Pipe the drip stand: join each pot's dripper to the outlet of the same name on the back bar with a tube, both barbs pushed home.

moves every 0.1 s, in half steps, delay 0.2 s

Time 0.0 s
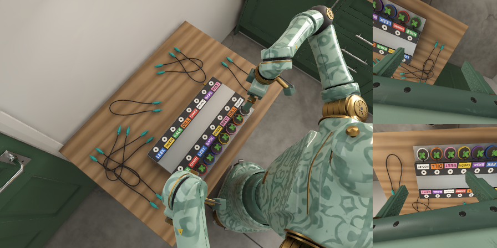C571 R568689342499600500455499411110e617653393 L506677254500600500455500410110e524634186

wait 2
L499500501501500501500
L492500503502500504500
L485502508503500508500
R501498499 L479502511506502511500
L472502512508502515500e500502497
L466502515508502518500e501500499
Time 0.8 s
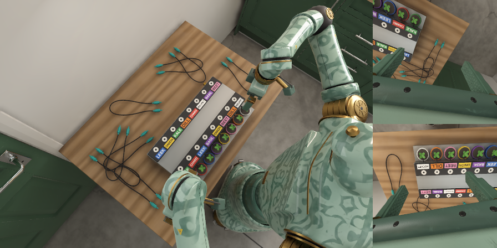C571 R568690342499600500455499411110e617653393 L504677255496600502455500411110e523635186

L460500520511502521500e499502499
L453498524512504525500e496508499
L447494524514506529500e496508499
L441490527512508534500e496510496
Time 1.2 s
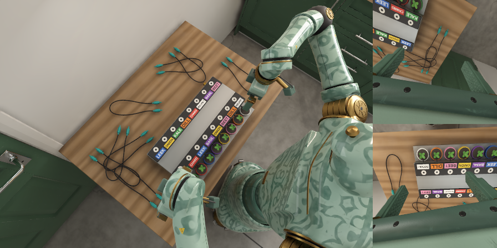C571 R568689342499600500455499411110e617653393 L496678259483598509454500411110e523635186

L436482530514512538500e496510496
L435476534515514542500e496510496
L432468537517516546500e494512497
L432458540516520550500e496512493
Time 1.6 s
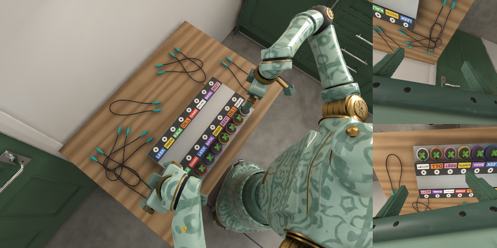C571 R568689342499600500455499411110e617653393 L483675265461590519448496415110e522637186

L433448542513524553500e494514495
L439438544512526558500e494514495
L446428545510528562500e494516495
L458422548508532565500e494516495
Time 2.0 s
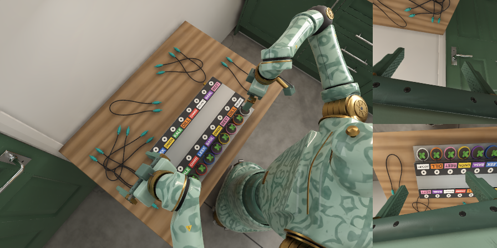C571 R568689342499600500455499411110e617653393 L469667274437569535439484422110e521640186

L470416549505536568500e494516495
L486412550501538572500e494516495
L503412549497538577500e494518495
L520416549492538578500e494518495
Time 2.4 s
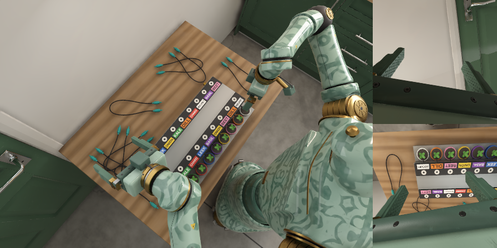C571 R568689342499600500455499411110e617653393 L461651284424535555435458436110e520642185

L537424548490540578500e494518495
L552434547485540580500e494518495
L565448545481538581500e494516497
L573464542477536583500
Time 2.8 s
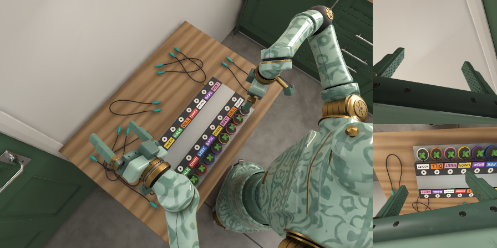C571 R568689342499600500455499411110e617653393 L466634294433498574453423456110e519645185

L579482539473536581500
L573498533471534580500
L557508527468532580500
L539524520464528579500
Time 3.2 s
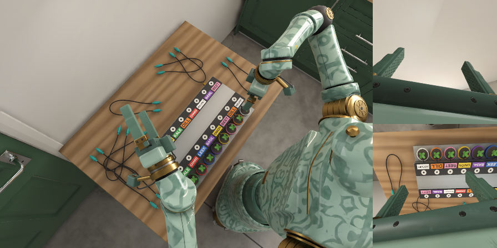C571 R568689342499600500455499411110e617653393 L481628303461482590497402479110e517649184

L523540513461524576500
L510554507458520571500e493510507
L496566499455518565500e490516510
L483576492452514562500e492514509
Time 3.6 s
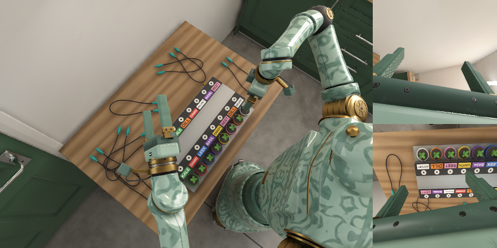C571 R568689342499600500455499411110e617653393 L488635307487492599549413499110e516651185

L474582484452512557500e495510506
L467580477453510549500e493508510
L461580469455508542500e493508510
L455574463454506537500e495506509
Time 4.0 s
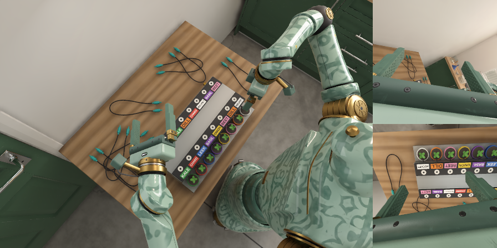C571 R568689342499600500455499411110e617653393 L484651305495522597581444517110e514654187

L454568459456502532500e495504509
L456560459460502528500e495506509
L459554456464500524500e495508506
L462548459467500518500e497508503
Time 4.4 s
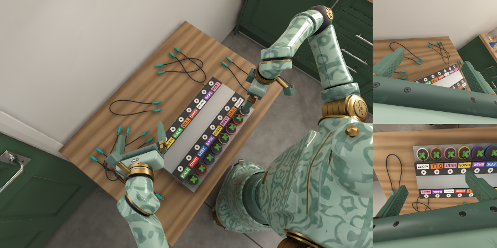C571 R568689342499600500455499411110e617653393 L474666297489549586593475527110e513655188

L466536463472500515500e497500506
L472530465476498511500e497504503
L478522471480498509500
L482518478486498506500
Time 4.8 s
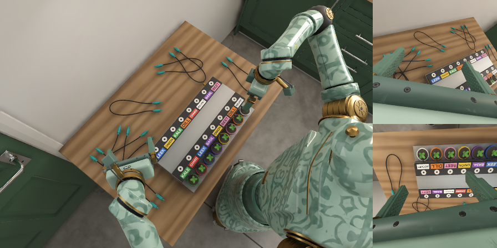C571 R568689342499600500455499411110e617653393 L466675289482565574595493529110e513657189

L490510488490500505500
L498504493
L500500497
hold
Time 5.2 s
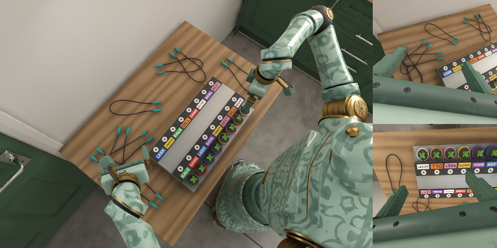C571 R568689342499600500455499411110e617653393 L463679285479571568595500530110e513656189

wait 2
L503498500
hold
B501505499
B502513496
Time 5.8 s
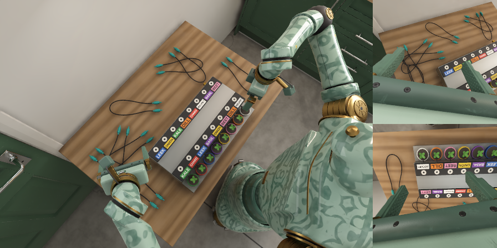C571 R568689342499600500455499411110e617653393 L463679285479571567595500530110e513656189

B503524492
B505534489
B507544486
B508551483
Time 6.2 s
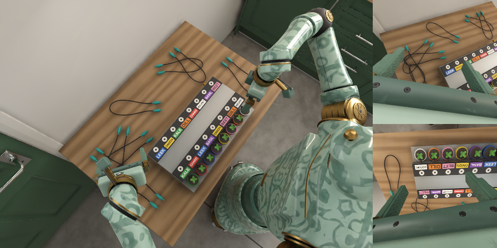C571 R566690338499600499453499412110e615653386 L460679282479571568596500529110e506656184

B509557481
B509561480
B510564479
B510564479
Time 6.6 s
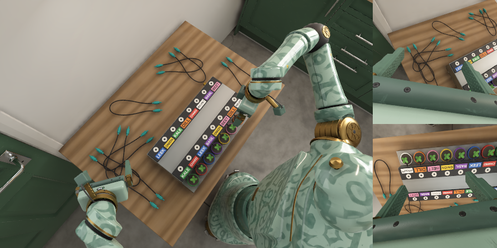C571 R556689323499600499449499414110e608653368 L448679272483571569597500524110e489656172

B510563480
R501500501 B509560481
B509555482
B507549484
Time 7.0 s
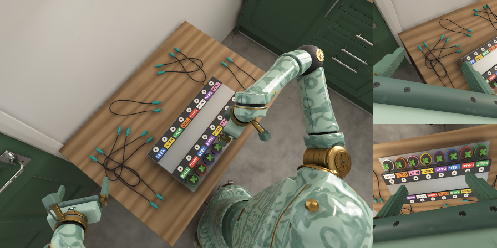C571 R544689305499600500444499417110e598653348 L433679261487571570598500518110e468656159

B506541487
B505532490
B503521493
B501511496
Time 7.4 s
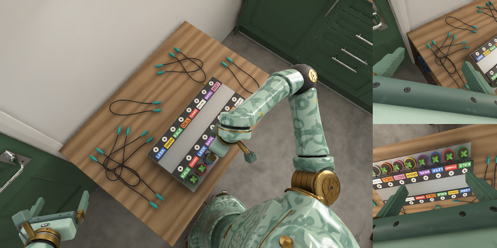C571 R535689293499600500440499420110e592653335 L422679254490571570599500514110e454656151

hold
hold
hold
hold
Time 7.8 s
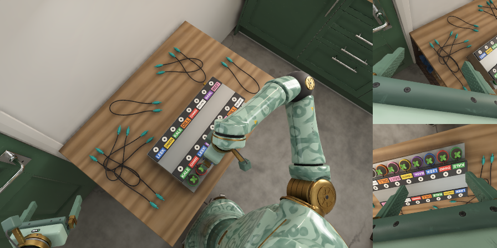C571 R533689291499600500440499420110e591653332 L420679252491571570599500513110e452656150

hold
hold
hold
R500502500 L500502500
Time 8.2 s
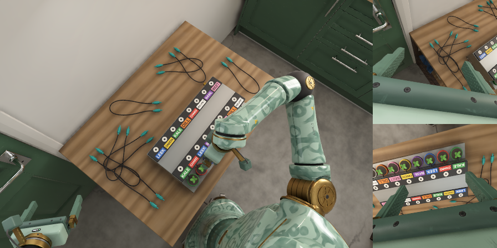C571 R533689291499600500440499420110e591653332 L420679252491571570599500513110e452656150

R500512500e499508501 L500514500e492526503
R500530500e499522504 L499532501e487554505
R499546501499500499500e496534507 L497552500499500499500e483570503
R497554503e495544509 L497558500e483574503
R500550500e493546510 L500550500e484570502
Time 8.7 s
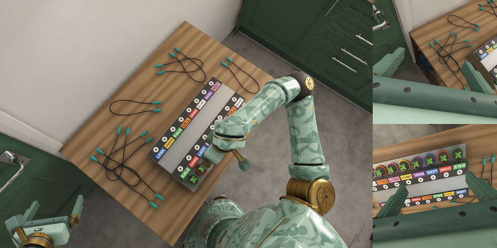C571 R533694291499600500440499420110e590658333 L420683253491571570599500513110e450665150

R501540499e492542509 L503538500e486562500
R503538497e492542509 L503536497e486562500
R503534497e492542509 L503534497e484562502
R503522497501500501500e493530507 L503520497e489550503
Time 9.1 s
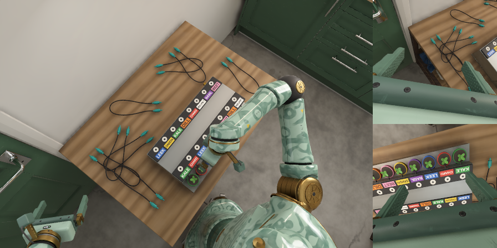C571 R533704291500600499440499420110e589667335 L419694253491571570599500513110e447679151

L504502498e494526503
R504498498 L504492498501500501500
hold
L500502500
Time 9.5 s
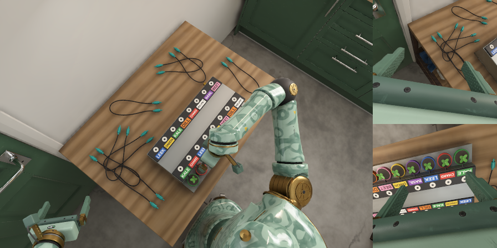C571 R533708291499600500440499420110e588671336 L420697252491571570599500513110e445686151

hold
R501500499500516500460 L503500503500500500460
R501500499500548500460 L503500508501500499460
R500500500500576500460 L505502515501500499460
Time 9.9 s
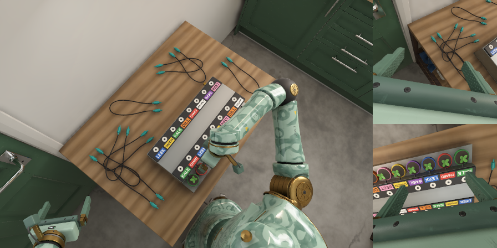C571 R533708291499600500439499421110e588671336 L420697252490571570599500513104e445686151

R500500500500586500460 L505502515499500499460
R501500499500588500460 L505500513
R501498499500588500485
R501500499499588501500 L501500501
